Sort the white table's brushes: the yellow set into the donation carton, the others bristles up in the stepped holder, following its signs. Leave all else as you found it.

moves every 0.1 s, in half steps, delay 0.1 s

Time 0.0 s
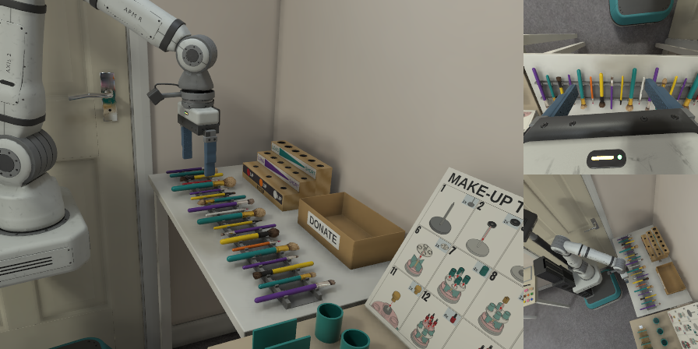C520 R467582477500600500449500586110e384484487

hold
B500500494
B502500480
B503500458
R500500498 B505500438
B505500424
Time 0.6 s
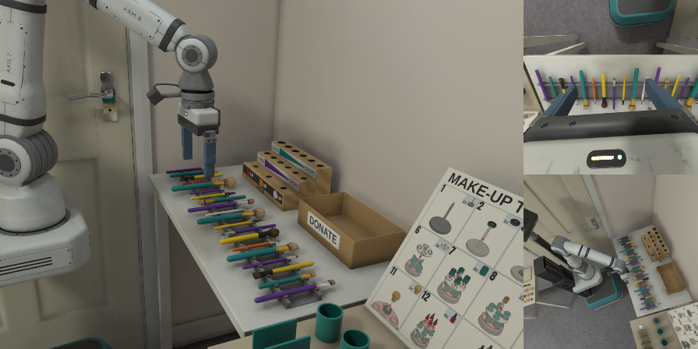C520 R468582473500600500452500588110e385484486

R500500498 B505499420
B504499426
B503498443
hold
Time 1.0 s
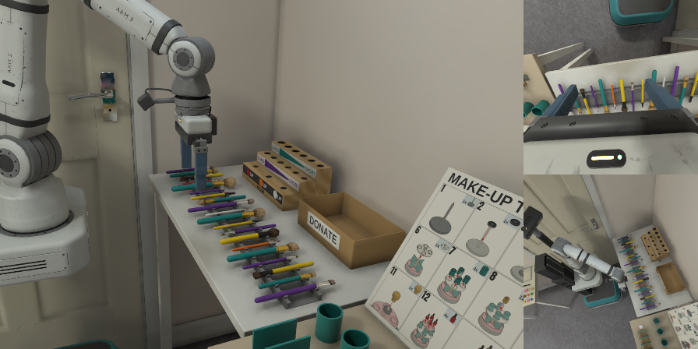C520 R467582457500600501466499594110e387484483

hold
hold
R501500502
hold
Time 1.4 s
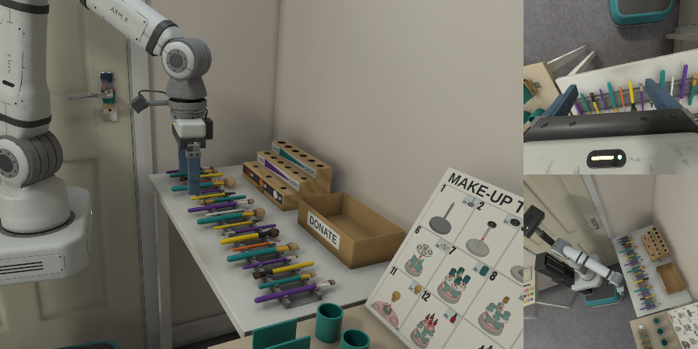C520 R466582454500600501469499595110e387484482

hold
hold
hold
R500496500 B500500500
R500486500e500488500
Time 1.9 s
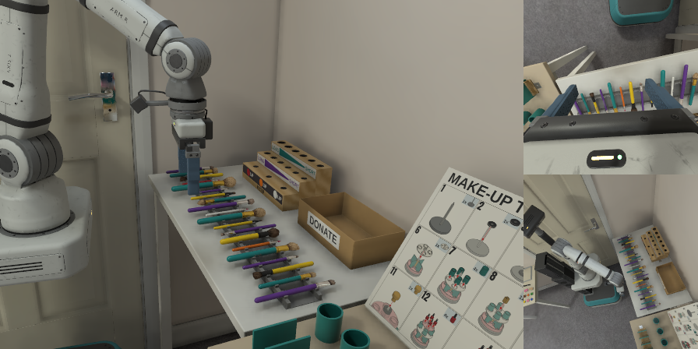C520 R466582454500600500470499595110e387484482

R500470500e500470500
R500456500e500456500
R500446500e496454501
R500448500e496456501
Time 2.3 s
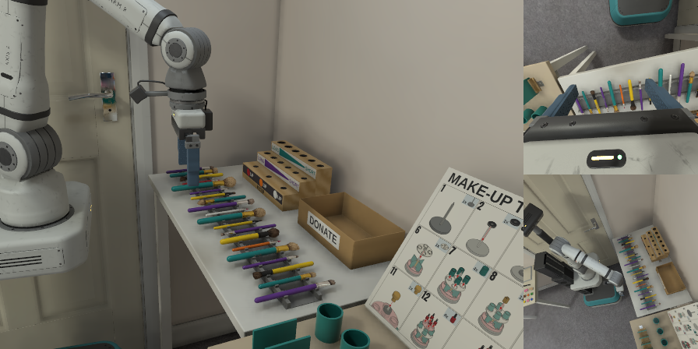C520 R466575454500600500470499595110e386477482

R500452500e498458501
R500458500e502458499
R500460500e502456499
R500464500e504456499
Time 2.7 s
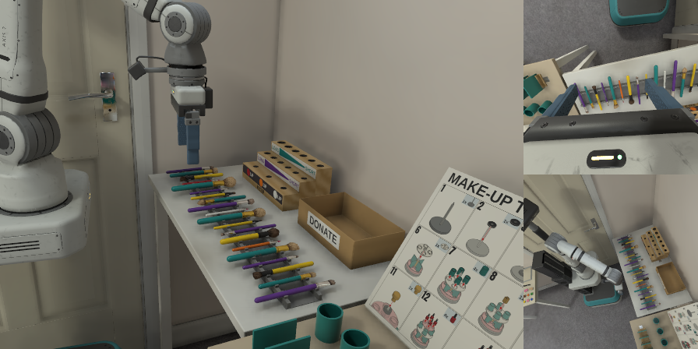C520 R466565454500600500470499595110e386468482

R500472500e506460498
hold
R500498500
hold
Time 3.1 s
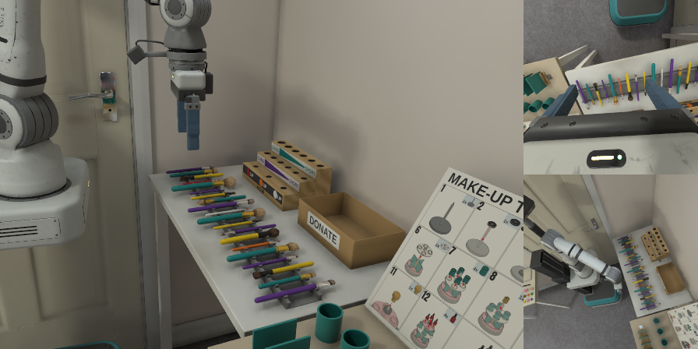C520 R466560454500600500470499595110e387463482

hold
hold
R499492517499500498460
R498482536501498496460
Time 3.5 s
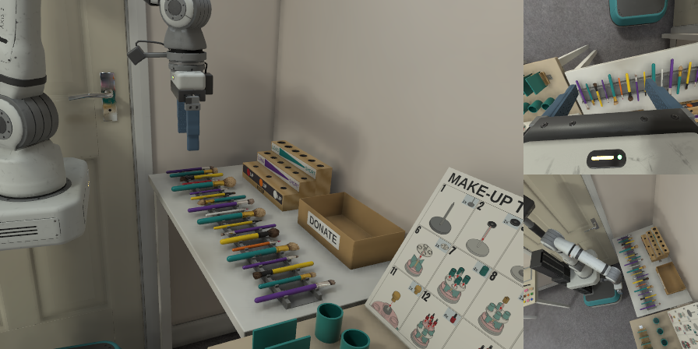C520 R466560455500600500470500595110e386463482

R498472557500496494460
R499468571502496491460
R501462585502496491460
R499458594503494489460
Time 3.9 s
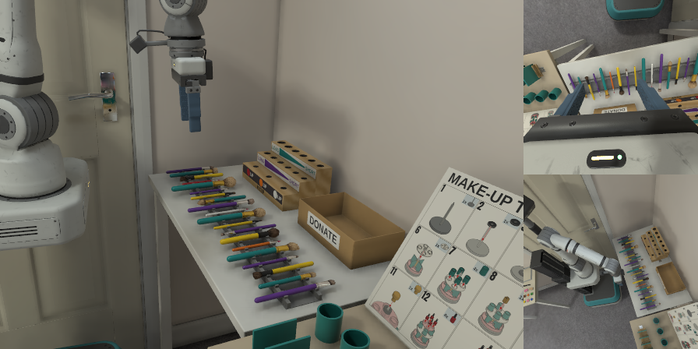C520 R466554469506600501467501594076e378462486

R498456597505492488460
R498456597507492489460
R498460589507494489468
R500466577506494492500
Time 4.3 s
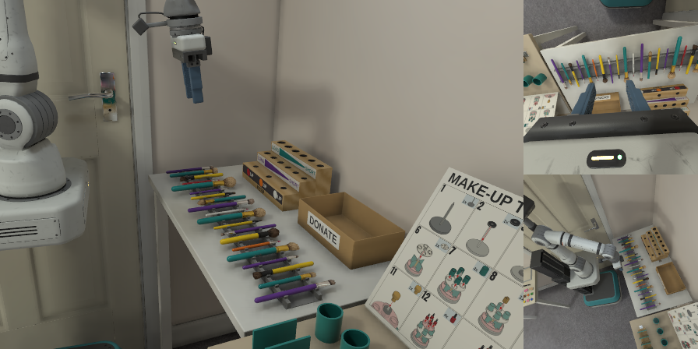C520 R465545488513599504462501593040e368462487

R500474561505496494500
R501480546505496496500
R501488525
hold
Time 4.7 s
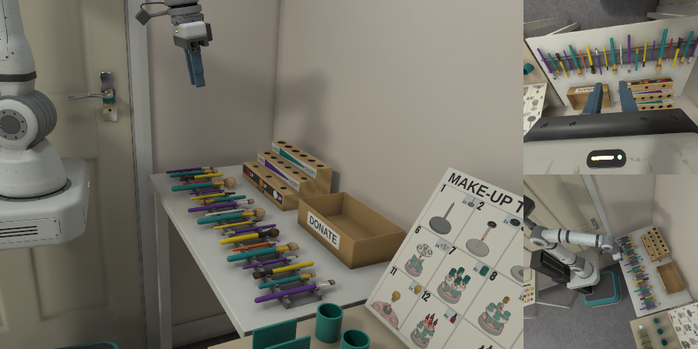C520 R465541498516598507460500592026e366462487

hold
hold
R496514516
R493530533501498502500
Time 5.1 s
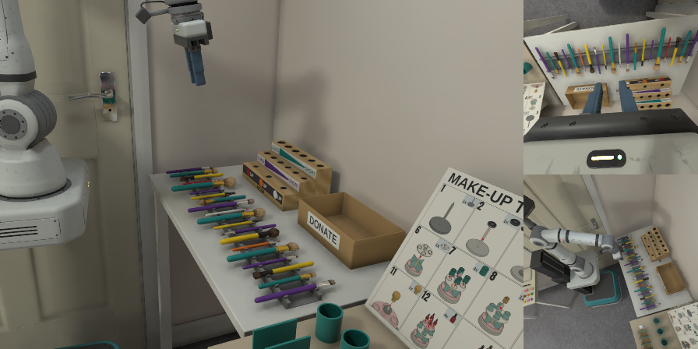C520 R465542499516598508460500592026e366462487

R491546553499496504500
R488556564500496506500
R487566575500496508500
R485570582498496509500
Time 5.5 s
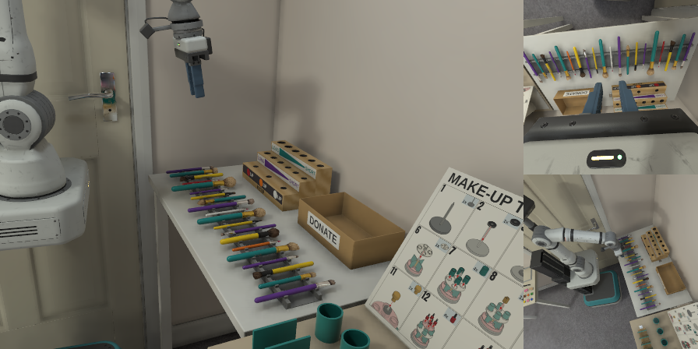C520 R463553511512599507458498591026e372461487

R484574584498496509500
R484574584498496509500
R486574584498498507500
R486576584498498507500
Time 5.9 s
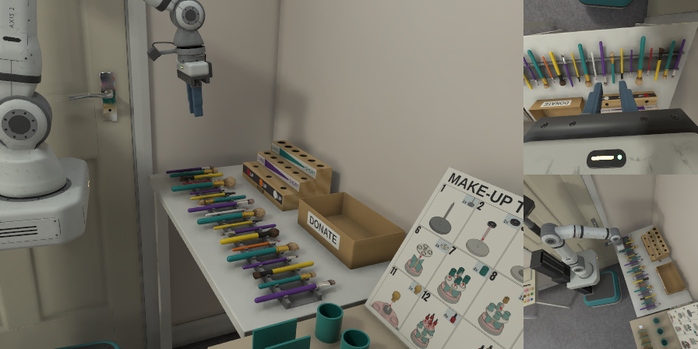C520 R460568528506600505456498590026e384462493

R484576584498498507500
R485576582
R486576584499500502500
R485576582499500502500
